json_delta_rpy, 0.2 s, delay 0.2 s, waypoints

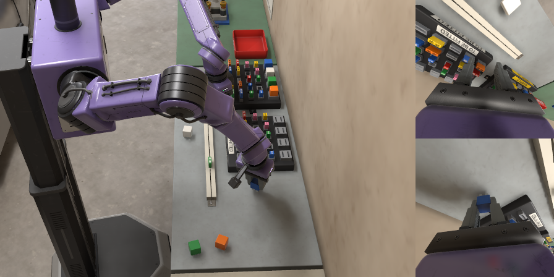R 504 -277 906, 17 19 -97, -74 67 0, 27. L 462 -2 977, 13 4 -99, -27 96 0, 46. Base. Camera 176 -1152 1987, 15 70 -70, 98 -21 -1

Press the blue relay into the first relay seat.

{"right": {"position": {"x": 19.1, "y": 33.6, "z": 39.3}, "rotation": {"roll": 0.0, "pitch": 0.0, "yaw": -9.7}, "grip": 0.18}, "left": {"position": {"x": -28.5, "y": -2.9, "z": -5.4}, "rotation": {"roll": 1.1, "pitch": -3.2, "yaw": 11.5}}}
